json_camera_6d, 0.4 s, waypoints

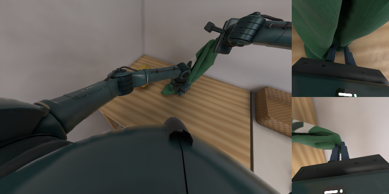R 340 -264 459, 29 -38 88, 16 -89 -43, 7. L 222 -33 654, 21 46 86, 61 62 -49, 26. Base. Head 14 53. Camera 1276, 0 -61 -79
{"right": {"position": [0.340, -0.264, 0.459], "rotation": [-0.945, -0.262, 0.194, 0.157, -0.889, -0.431], "gripper": 0.007}, "left": {"position": [0.222, -0.033, 0.654], "rotation": [0.761, -0.631, 0.149, 0.612, 0.624, -0.485], "gripper": 0.026}, "base": [0.000, 0.000, 0.000], "head": [0.248, 0.919]}

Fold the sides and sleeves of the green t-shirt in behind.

{"right": {"position": [0.341, -0.264, 0.460], "rotation": [-0.945, -0.262, 0.194, 0.158, -0.888, -0.431], "gripper": 0.007}, "left": {"position": [0.222, -0.029, 0.657], "rotation": [0.761, -0.631, 0.149, 0.612, 0.624, -0.485], "gripper": 0.022}, "base": [0.000, 0.000, 0.000], "head": [0.248, 0.918]}
